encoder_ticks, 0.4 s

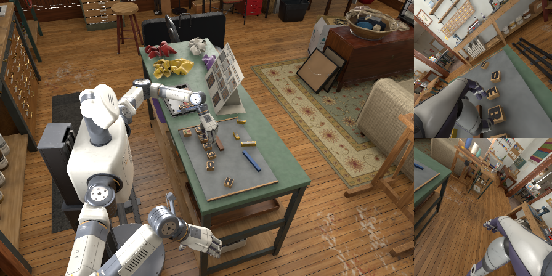R joints 85 95 -54 129 -92 83 -144, 402 -381 270, 0 0 -100, 100 0 0, 96, tips 15 -12 123, 21 106 124, 4 106 125, -13 107 122, -28 104 102. L joints 36 74 -36 106 -74 60 137, 489 313 83, 6 -10 -99, -47 87 -11, 51, tips 15 -14 124, 24 -79 126, 7 -80 125, -10 -40 66, -21 -39 59. Torso joints 661. Base. Camera 363 -862 1249, 7 71 -70, 100 -7 3
3013,3126,1429,3519,1005,2993,406,96,15,-12,123,21,106,124,4,106,125,-13,107,122,-28,104,102,2458,2890,1633,3255,1206,2731,3603,51,15,-14,124,24,-79,126,7,-80,125,-10,-40,66,-21,-39,59,661,0,0,2048

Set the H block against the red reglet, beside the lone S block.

3013,3128,1428,3520,1006,2991,405,96,15,-12,123,21,106,124,4,106,125,-13,107,122,-28,104,102,2664,2582,1528,3106,1125,2982,3490,51,15,-14,124,24,-79,126,6,-80,125,-10,-40,66,-22,-39,59,661,0,0,2048
